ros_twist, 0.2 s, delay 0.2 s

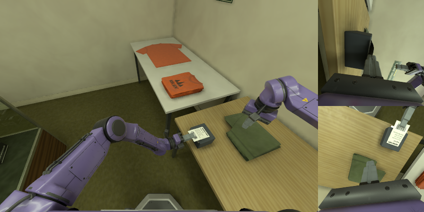R 426 -400 282, -1 0 -100, 66 75 -1, 0. L 471 -200 85, 34 -94 -4, 2 -4 100, 0. Base. Head 0 48. Camera 129 0 741, 67 0 -74, 0 -100 0

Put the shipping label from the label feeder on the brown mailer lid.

right_twist: {linear: {x: 0.000, y: 0.000, z: 0.000}, angular: {x: 0.00, y: 0.00, z: 0.00}}
right_gripper: {position: 0.000}
left_twist: {linear: {x: -0.001, y: -0.002, z: 0.019}, angular: {x: 0.04, y: 0.02, z: 0.00}}
left_gripper: {position: 0.000}
cmd_vel: {linear: {x: 0.000, y: 0.000}, angular: {z: 0.00}}
head: {pan: 0.00, tilt: 0.00}
